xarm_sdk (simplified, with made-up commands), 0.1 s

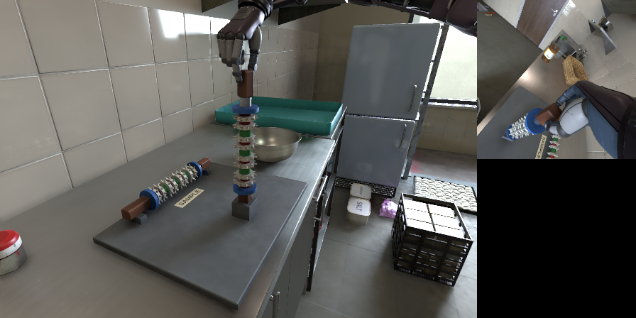R 476 -69 318, 0 -1 -100, 22 98 -1, 13, tips 13 21 104, 13 57 105, 5 36 61, -8 34 54, -18 33 49. Base. Camera 284 401 372, 37 -84 -40, -92 -40 -1
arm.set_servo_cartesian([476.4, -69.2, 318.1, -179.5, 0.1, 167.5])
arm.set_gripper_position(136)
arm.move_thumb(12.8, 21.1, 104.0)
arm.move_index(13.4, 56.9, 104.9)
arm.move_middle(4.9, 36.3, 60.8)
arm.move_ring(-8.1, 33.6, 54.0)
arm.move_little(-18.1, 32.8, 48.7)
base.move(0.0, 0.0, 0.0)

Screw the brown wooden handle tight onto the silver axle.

arm.set_servo_cartesian([476.0, -68.1, 318.7, -180.0, 0.2, 142.8])
arm.set_gripper_position(0)
arm.move_thumb(12.8, 27.0, 102.5)
arm.move_index(13.4, 50.5, 103.4)
arm.move_middle(4.9, 36.3, 57.9)
arm.move_ring(-8.1, 33.6, 52.7)
arm.move_little(-17.0, 32.8, 47.4)
base.move(0.0, 0.2, 0.0)
